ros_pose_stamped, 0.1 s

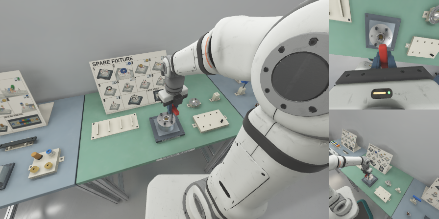R 398 114 1021, 0 0 -100, 49 -87 0, 17. Camera 1 150 1489, 65 0 -76, 0 -100 0
pose: {position: {x: 0.3982, y: 0.1144, z: 1.0209}, orientation: {x: -0.967, y: -0.255, z: 0.001, w: 0.001}}
gripper: {position: 0.0173}

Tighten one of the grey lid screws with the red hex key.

pose: {position: {x: 0.3982, y: 0.1134, z: 1.0207}, orientation: {x: -1.000, y: -0.008, z: 0.001, w: 0.001}}
gripper: {position: 0.0005}
